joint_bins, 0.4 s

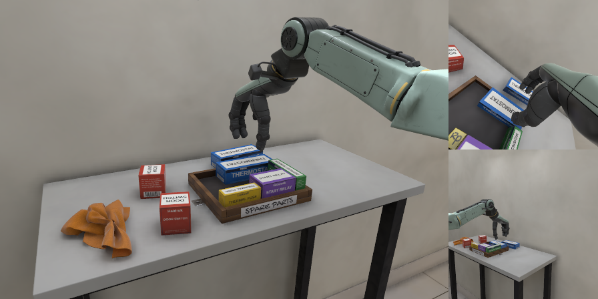R joints 15 11 97 -1 -68 1, 650 -137 103, 5 -1 -100, 96 -28 5, 64, tips 19 15 149, 31 98 150, 9 98 150, -13 48 79. Torso joints 786. Camera 186 427 339, 65 -67 -35, -71 -70 1

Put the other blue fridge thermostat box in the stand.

135 166 66 136 147 114 142 128 128 128 128 128 128 128 128 128 128 128 128 128
